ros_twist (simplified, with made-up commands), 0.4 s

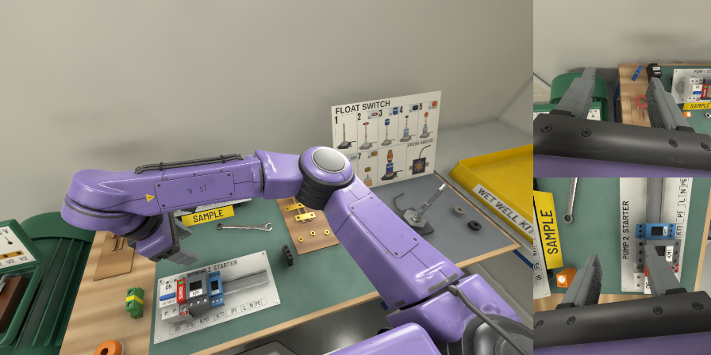R 379 86 152, 5 -29 -95, -99 -16 0, 54. L 534 446 367, 75 -15 -64, -20 -98 0, 64. Base. Camera 127 -21 587, 67 -19 -72, -28 -96 0

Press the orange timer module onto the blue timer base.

right_twist: {linear: {x: 0.131, y: 0.084, z: 0.013}, angular: {x: -0.43, y: -0.19, z: 0.97}}
right_gripper: {position: 0.054}
left_twist: {linear: {x: 0.000, y: 0.000, z: 0.000}, angular: {x: 0.00, y: 0.00, z: 0.00}}
left_gripper: {position: 0.064}
cmd_vel: {linear: {x: 0.000, y: 0.000}, angular: {z: 0.000}}
